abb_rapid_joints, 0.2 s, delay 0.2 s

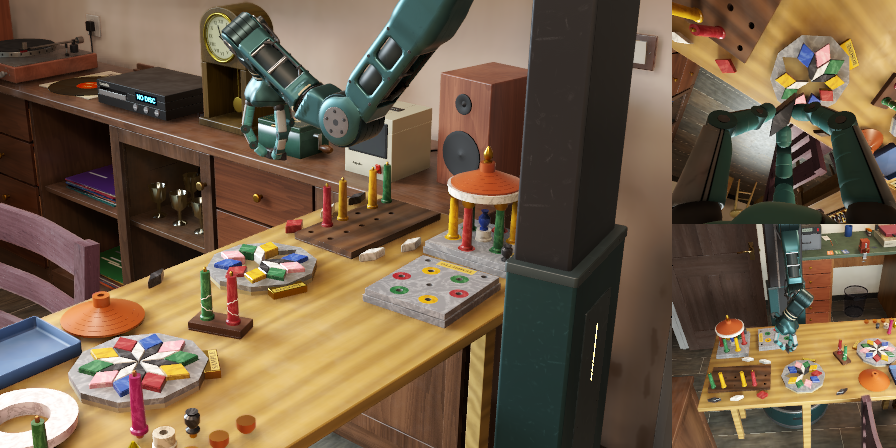R joints 5 30 93 -45 -112 -114, 515 -109 1070, 0 -1 -100, 3 100 -1, 21, tips 0 -20 153, 16 9 152, -16 9 152. Torso joints 834. Base. Camera -544 1320 1615, 50 -78 -37, -84 -54 0
MoveAbsJ [4.8,29.7,92.7,-44.5,-112.4,-114.3], vmax, fine, tool0;
g_MoveTo 20.9;
Set_thumb [0.0,-19.7,152.9];
Set_index [15.5,9.0,152.3];
Set_middle [-16.1,9.3,152.4];
Set_torso [834.1];
Set_base [0.0,0.0,0.0];

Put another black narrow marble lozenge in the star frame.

MoveAbsJ [-1.9,27.7,77.1,-41.4,-104.2,-96.3], vmax, fine, tool0;
g_MoveTo 5.8;
Set_thumb [0.0,-12.6,150.0];
Set_index [12.5,4.0,149.6];
Set_middle [-12.0,3.2,149.9];
Set_base [-0.1,0.0,0.0];
